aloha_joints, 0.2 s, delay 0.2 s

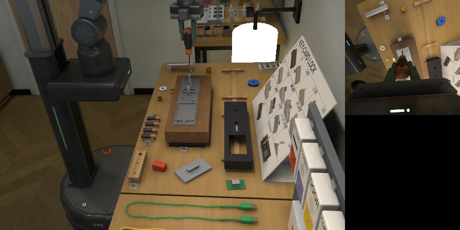R joints 1 21 98 0 61 -78, 459 -71 247, 0 0 -100, 98 -22 0, 31. Torso joints 486. Camera 584 -1263 721, -14 81 -56, 99 12 -8
[0.016, 0.363, 1.703, 0.001, 1.071, -1.368, 0.28, 0.486]

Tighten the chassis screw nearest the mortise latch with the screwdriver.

[0.015, 0.370, 1.710, 0.001, 1.058, -1.365, 0.20, 0.486]
